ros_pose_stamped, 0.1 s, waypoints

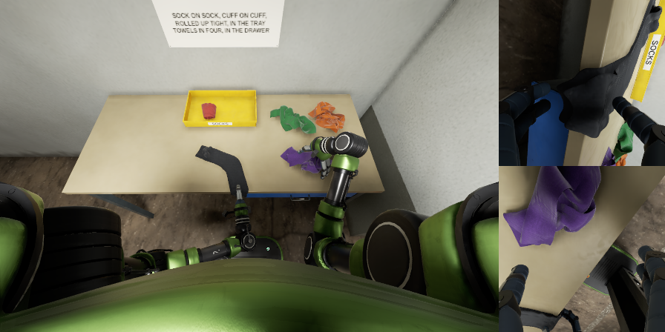R 466 -275 973, 0 0 -100, -79 -61 0, 126, tips 0 -75 145, 12 74 147, -12 74 146. L 373 49 813, 80 12 -58, 57 8 81, 75, tips 0 46 146, 12 -45 146, -12 -45 146. Base. Head 0 63. Camera 95 0 1674, 45 0 -89, 0 -100 0
right_pose: {position: {x: 0.4664, y: -0.2748, z: 0.9729}, orientation: {x: 0.897, y: -0.443, z: 0.000, w: 0.001}}
right_gripper: {position: 0.1261}
right_thumb: {thumb_x: 0.0000, thumb_y: -0.0749, thumb_z: 0.1453}
right_index: {index_x: 0.0115, index_y: 0.0743, index_z: 0.1466}
right_middle: {middle_x: -0.0115, middle_y: 0.0741, middle_z: 0.1465}
left_pose: {position: {x: 0.3728, y: 0.0494, z: 0.8125}, orientation: {x: 0.581, y: 0.673, z: 0.347, w: 0.298}}
left_gripper: {position: 0.0747}
left_thumb: {thumb_x: 0.0000, thumb_y: 0.0464, thumb_z: 0.1458}
left_index: {index_x: 0.0115, index_y: -0.0454, index_z: 0.1464}
left_middle: {middle_x: -0.0115, middle_y: -0.0454, middle_z: 0.1464}
base: {forward: 0.0000, left: 0.0000, turn_left: 0.000}
head: {pan: 0.000, tilt: 1.100}

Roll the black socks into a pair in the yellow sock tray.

right_pose: {position: {x: 0.4663, y: -0.2746, z: 0.9730}, orientation: {x: 0.897, y: -0.443, z: -0.001, w: 0.003}}
right_thumb: {thumb_x: 0.0000, thumb_y: -0.0751, thumb_z: 0.1457}
right_index: {index_x: 0.0115, index_y: 0.0742, index_z: 0.1466}
right_middle: {middle_x: -0.0115, middle_y: 0.0742, middle_z: 0.1464}
left_pose: {position: {x: 0.3886, y: 0.0496, z: 0.8130}, orientation: {x: 0.582, y: 0.674, z: 0.345, w: 0.296}}
left_gripper: {position: 0.0756}
left_thumb: {thumb_x: 0.0000, thumb_y: 0.0469, thumb_z: 0.1450}
left_index: {index_x: 0.0115, index_y: -0.0457, index_z: 0.1464}
left_middle: {middle_x: -0.0115, middle_y: -0.0457, middle_z: 0.1464}
base: {forward: 0.0007, left: 0.0002, turn_left: 0.000}
head: {pan: 0.001, tilt: 1.099}
